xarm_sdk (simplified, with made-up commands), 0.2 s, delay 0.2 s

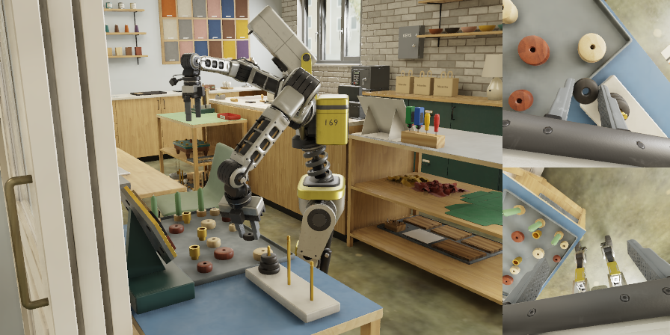R 465 -24 1183, 0 0 -100, 0 -100 0, 110. L 136 549 934, -10 -41 -91, -97 23 0, 34. Base. Camera -126 1788 1417, 19 -95 -23, -98 -19 -3
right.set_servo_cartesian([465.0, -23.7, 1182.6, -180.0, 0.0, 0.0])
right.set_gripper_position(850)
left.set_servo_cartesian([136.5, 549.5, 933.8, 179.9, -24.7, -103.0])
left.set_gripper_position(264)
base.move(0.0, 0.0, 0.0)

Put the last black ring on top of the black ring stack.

right.set_servo_cartesian([465.0, -23.4, 1182.7, -180.0, 0.0, 0.0])
left.set_servo_cartesian([77.8, 589.9, 942.2, 180.1, -24.8, -111.8])
left.set_gripper_position(221)
base.move(0.0, 0.1, 0.0)
